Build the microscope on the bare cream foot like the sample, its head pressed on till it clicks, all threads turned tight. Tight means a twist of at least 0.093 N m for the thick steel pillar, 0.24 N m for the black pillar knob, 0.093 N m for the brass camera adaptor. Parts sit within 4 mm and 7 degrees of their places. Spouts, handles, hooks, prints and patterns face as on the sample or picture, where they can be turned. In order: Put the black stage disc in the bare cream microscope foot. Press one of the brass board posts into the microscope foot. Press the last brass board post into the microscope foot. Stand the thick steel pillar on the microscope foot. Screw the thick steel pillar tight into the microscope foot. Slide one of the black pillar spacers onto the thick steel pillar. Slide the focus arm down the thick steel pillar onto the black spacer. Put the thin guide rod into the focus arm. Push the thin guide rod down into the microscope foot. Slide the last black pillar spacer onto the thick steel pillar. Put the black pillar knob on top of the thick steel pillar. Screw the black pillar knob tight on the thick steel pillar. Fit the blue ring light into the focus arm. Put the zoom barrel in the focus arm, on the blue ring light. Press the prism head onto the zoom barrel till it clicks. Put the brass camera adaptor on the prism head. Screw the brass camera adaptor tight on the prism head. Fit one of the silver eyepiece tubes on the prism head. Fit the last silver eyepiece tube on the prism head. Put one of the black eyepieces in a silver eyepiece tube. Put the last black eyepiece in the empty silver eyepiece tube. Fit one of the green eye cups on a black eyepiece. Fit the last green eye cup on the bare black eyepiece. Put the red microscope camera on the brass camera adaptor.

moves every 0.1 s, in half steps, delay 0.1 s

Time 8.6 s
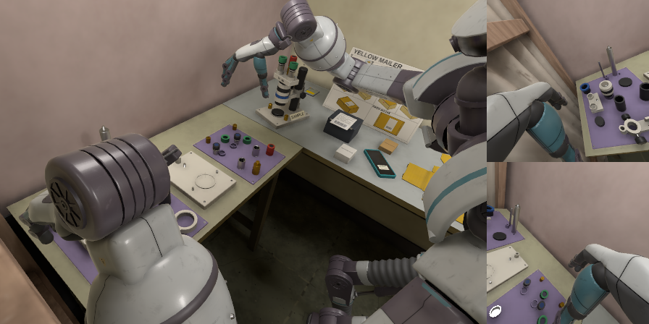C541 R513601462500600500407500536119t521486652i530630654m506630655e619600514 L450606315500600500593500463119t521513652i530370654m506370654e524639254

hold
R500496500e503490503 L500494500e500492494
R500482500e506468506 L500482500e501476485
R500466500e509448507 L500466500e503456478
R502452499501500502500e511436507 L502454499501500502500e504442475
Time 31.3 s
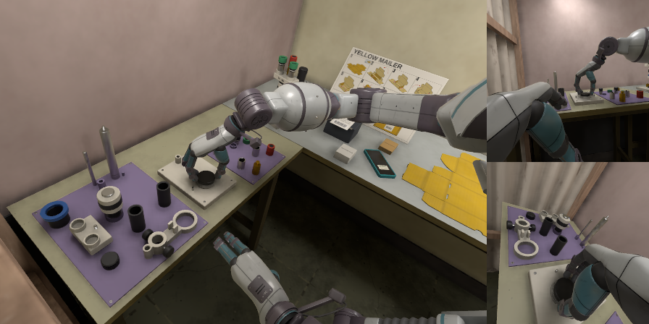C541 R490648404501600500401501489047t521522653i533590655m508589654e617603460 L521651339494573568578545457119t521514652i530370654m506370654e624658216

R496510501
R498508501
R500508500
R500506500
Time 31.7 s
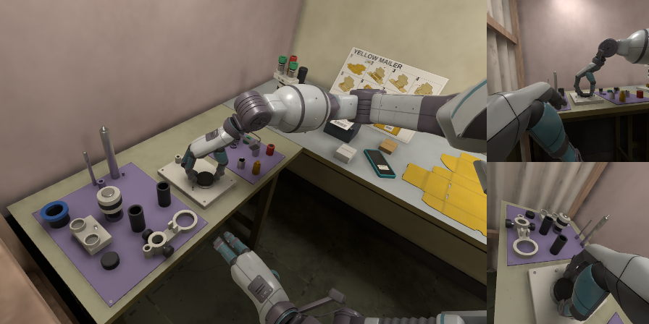C541 R489650404500600500401500489047t521522653i533590655m508589654e617604460 L521651339494573568578545457119t521514652i530370654m506370654e624658216

hold
R500502500
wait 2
Rt500506499i500497499m500497499
R500500500502502499500t500501500i500501500m500500501
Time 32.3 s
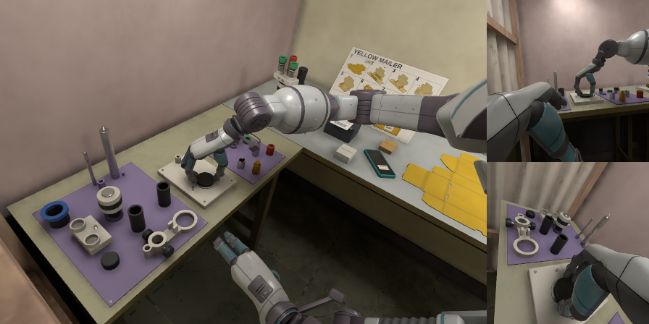C541 R489651404500600500401500489047t521521653i533590655m508589654e617604460 L521651339494573568578545457119t521514652i530370654m506370654e624658216

Rt500499500m500501500
R500500500500502500500i500501500m500501500
Rt500499500i500501500m500502500
Ri500502500m500502500
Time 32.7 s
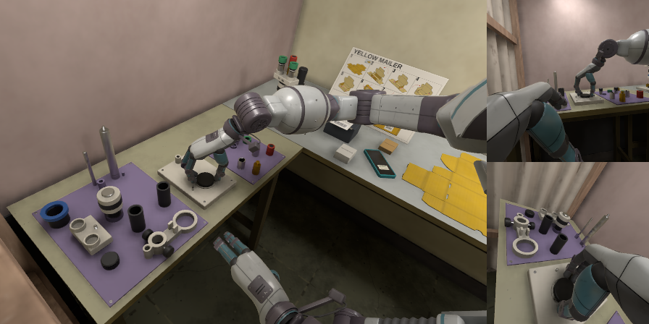C541 R489651404500600501401500490051t521519653i534592655m508590654e617604460 L521651339494573568578545457119t521514652i530370654m506370654e624658216

R500494500t500495500i500505500m500506500
R500486500t500493500i500509500m500510500
R500476500500498500500t500495500m500509500
R500472500t501499500
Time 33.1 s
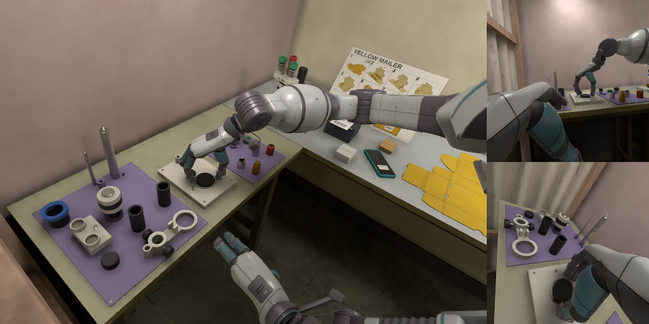C541 R489648404500600501401500489065t521514653i534600655m508599654e617603460 L521651339494573568578545457119t521514652i530370654m506370654e624658216

R500478500
R500486500
hold
hold
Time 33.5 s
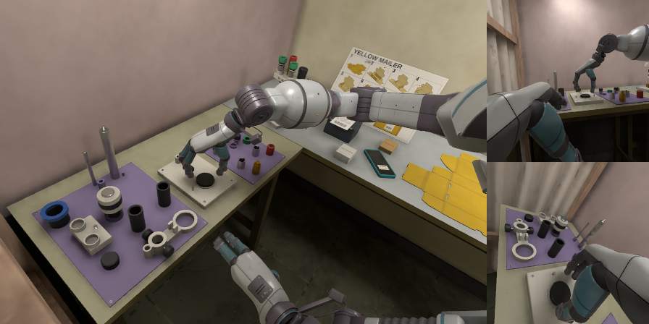C541 R489645404500600501401500489065t521515653i534601655m508601654e616602461 L521651339494573568578545457119t521514652i530370654m506370654e624658216

hold
R499488504t500505500i500497500m501497500
R498474511500502500500t500508500i500493500m501493500
R497466533500506500500t500511500i500490500m500490500
R498468554500508500500t500511500i500489500m500489500e512470515
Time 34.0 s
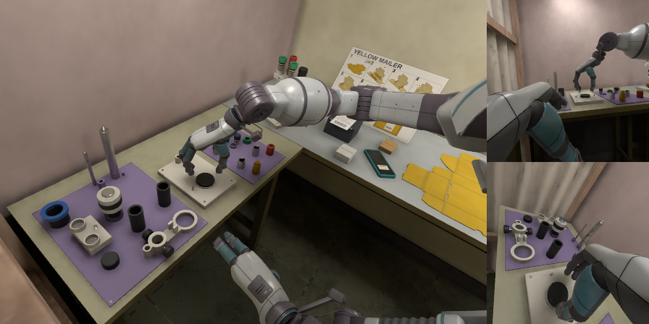C541 R489641406500600501401500490056t522520653i534597655m509596654e616600462 L521651339494573568578545457119t521514652i530370654m506370654e624658216

R496472580500514500500t500501500i500499500m500499500e521466518
R493478596499518498500t500504499i500498499m500498499e523470517
R492484604499522498500t500499500i500498500m500498500e524476513
R491486607500524500500t500503500i500495500m500495500e523478511
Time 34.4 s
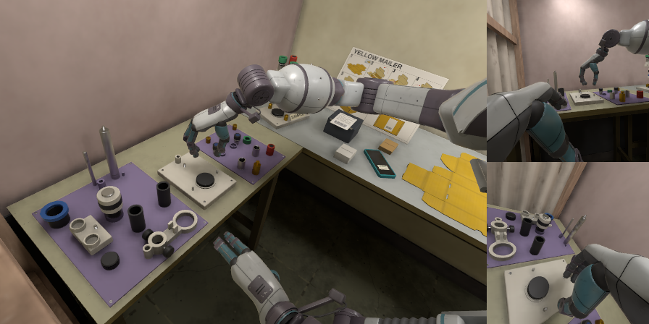C541 R489636423501600500400501501044t522526653i534591654m509591654e621594465 L521651339494573568578545457119t521514652i530370654m506370654e624658216

R492490609500524500500t500503500
R491498607500522500500t500502500i500499500m500499500
R492506598500518500500t500507499i500498499m500498499
R493516587500514500500t500501500i500499500m500499500
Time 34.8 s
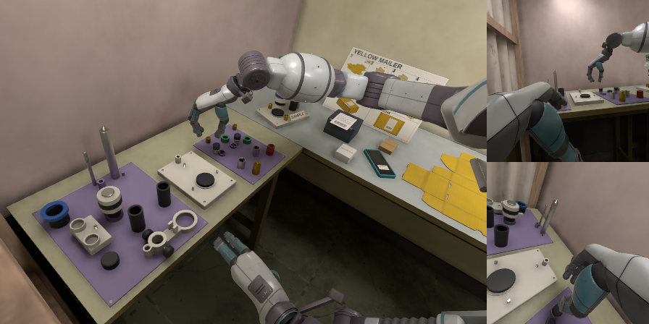C541 R487634446501600499401501517037t522529653i534587654m509587654e624591466 L521651339494573568578545457119t521514652i530370654m506370654e624658216

R495530563t500502500
R497538541503504501500t500504499i500497500m500497500
R498536520503502501500t500499500i500501500m500501500
R499526509i500500501m500501500
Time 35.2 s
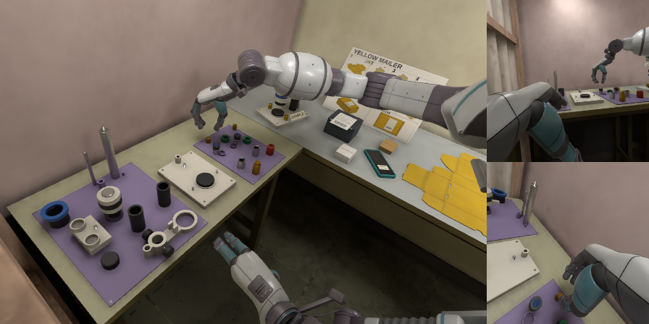C541 R487641458501600500403501522031t522533652i534585654m509584654e626592466 L521651339494573568578545457119t521514652i530370654m506370654e624658216

Ri500501501
R502504499
hold
hold
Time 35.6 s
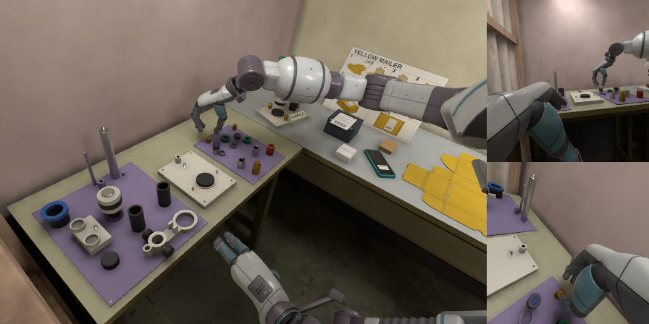C541 R487643458501600500403501523034t522531653i534585655m509586654e626593466 L521651339494573568578545457119t521514652i530370654m506370654e624658216

R500510500
R500520500
R501532502e499504498
R499536503500502500500
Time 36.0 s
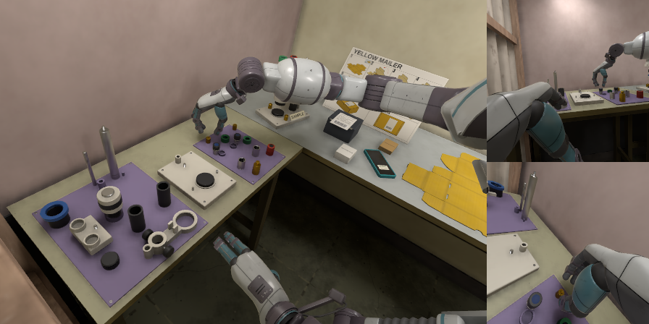C541 R487646458501600500403501523035t522530653i534585655m509586654e626593465 L521651339494573568578545457119t521514652i530370654m506370654e624658216

R501536502
R500532500
R501520502
R500512500
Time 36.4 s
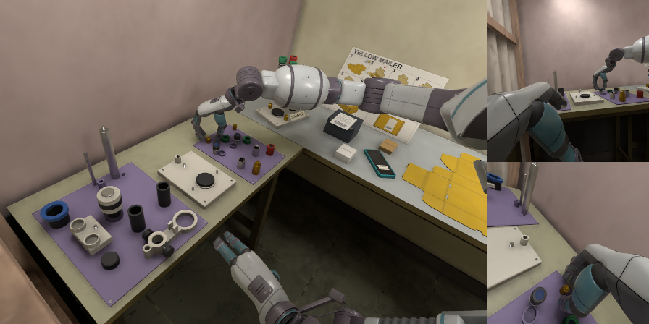C541 R487653459501600500403501523035t522530653i534585655m509586654e626596464 L521651339494573568578545457119t521514652i530370654m506370654e624658216

hold
R499502498
hold
hold
Rt500501500i500496499m500499500
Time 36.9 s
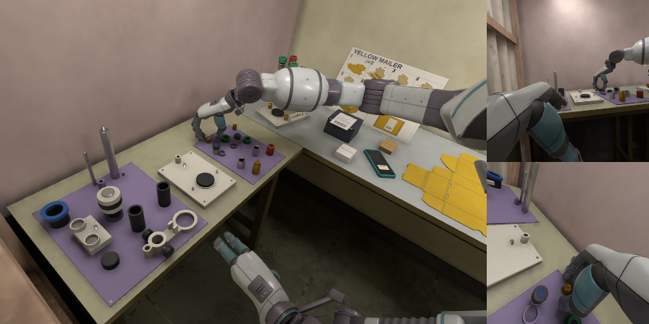C541 R487654459501600500403501523034t522530653i534585655m509586654e626596464 L521651339494573568578545457119t521514652i530370654m506370654e624658216

Rt500504500i500493499m500496500
hold
Ri500495500m500496500
Rt500503500i500496500m500496500
Ri500496500m500496500
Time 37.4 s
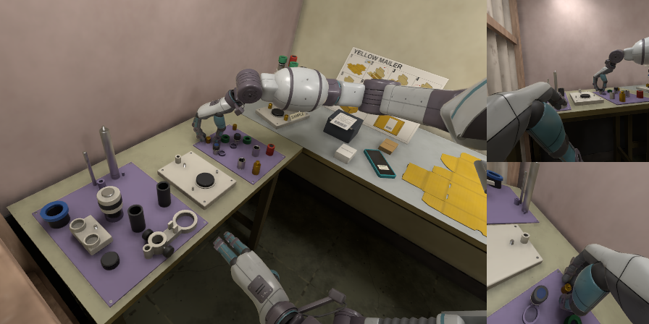C541 R487654459501600500403501523025t522534653i534578654m509582654e626596464 L521651339494573568578545457119t521514652i530370654m506370654e624658216

Rt500503500i500496500m500496500
Rt500503500i500496500m500496500
Rt500503500i500496500m500496500
Rt499503500i500496500m500496500
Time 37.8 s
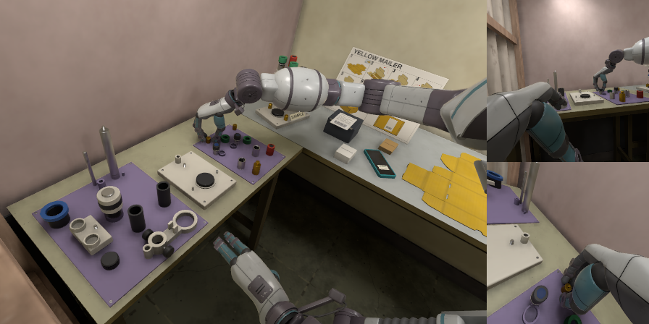C541 R487654459501600500403501523016t522538653i534573654m509576654e626596464 L521651339494573568578545457119t521514652i530370654m506370654e624658216

Rt499503500i500495500m500496500
Rt500503500i500495500m500496500
Rt500501500i500497500m500496500
Rt500499500i500501500m500495500
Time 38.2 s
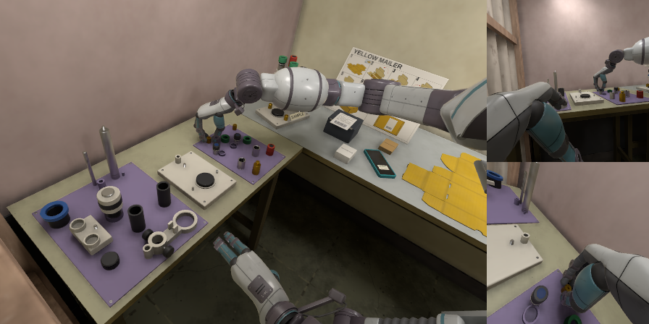C541 R487654459501600500403501523010t521540653i534569655m509572654e626596464 L521651339494573568578545457119t521514652i530370654m506370654e624658216

Rm500495500
Rt501504499i499497499m500500499
Rt501509498i499495499m500499499
Rm500500499
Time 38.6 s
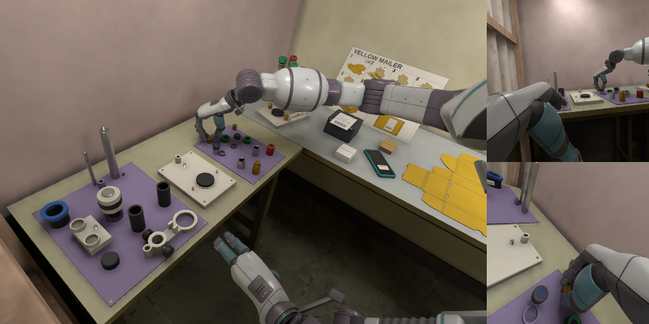C541 R487654459501600500403501523009t521539653i534568655m509570654e626596464 L521651339494573568578545457119t521514652i530370654m506370654e624658216

R500498500t501509498i499495499m500498499
R500486500t501509498i499495498m499497498
R499472498t501509498i499494498m499496498
R499452485t501510497i499493497m499495498
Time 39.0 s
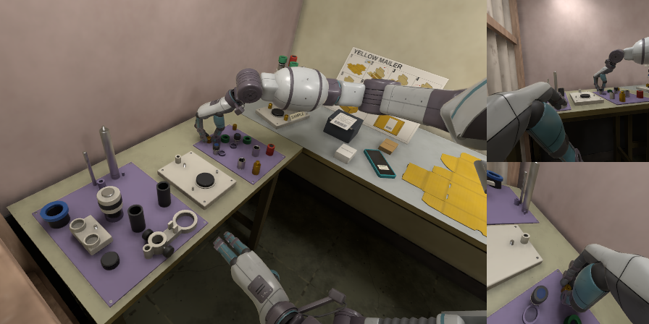C541 R487652459501600500403501523007t521541653i534568655m509570654e626595465 L521651339494573568578545457119t521514652i530370654m506370654e624658216

R499442468
R498444439
R495456413t502512497i498493498e474500499
R495474394t502513497m500495498e466510493
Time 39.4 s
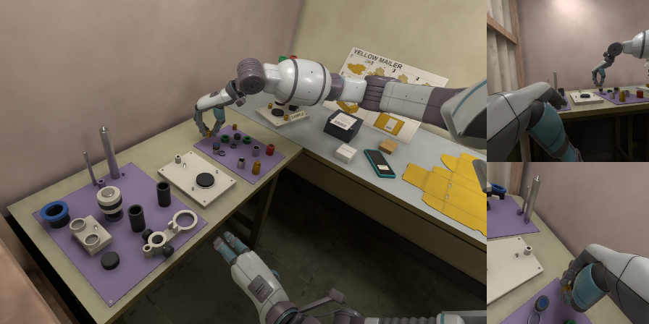C541 R486641450501600500403501523006t521541653i534567654m508569654e623594465 L521651339494573568578545457119t521514652i530370654m506370654e624658216

R493484388t502514496i498492497e459520487
R494494386e457528481
R494502386e454532478
R494506387
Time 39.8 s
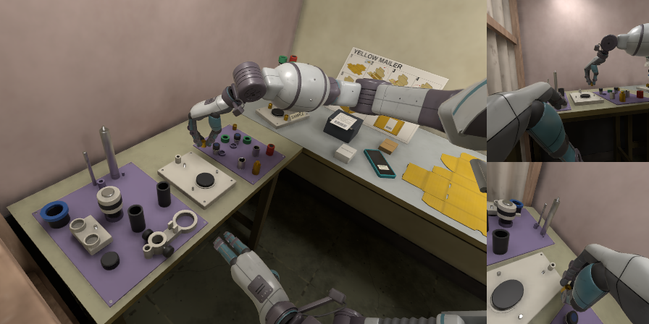C541 R484638426501600500403501524006t521542653i534568655m509569654e615599462 L521651339494573568578545457119t521514652i530370654m506370654e624658216

R494504387
R495506394
R494508405
R497516425e461524473
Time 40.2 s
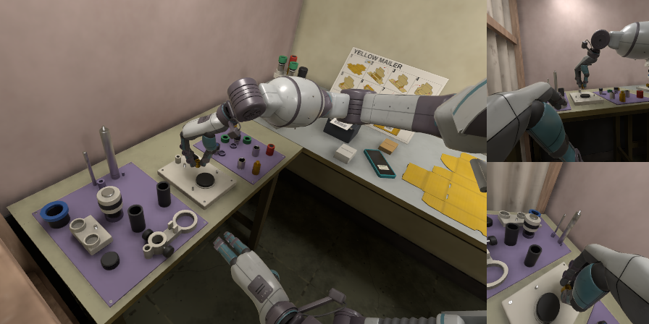C541 R482639404501600500403501524006t521542653i534568655m509570654e604607456 L521651339494573568578545457119t521514652i530370654m506370654e624658216

R497524444
R498526471
R500524487
R499514498
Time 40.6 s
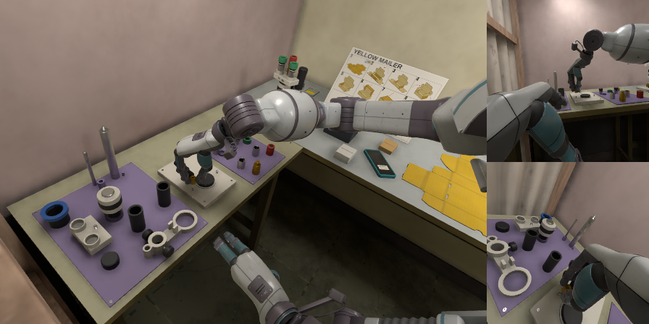C541 R482645394501600500403501524006t521542653i534568655m509570654e600611452 L521651339494573568578545457119t521514652i530370654m506370654e624658216

R500504500
hold
hold
R501506497501498502500
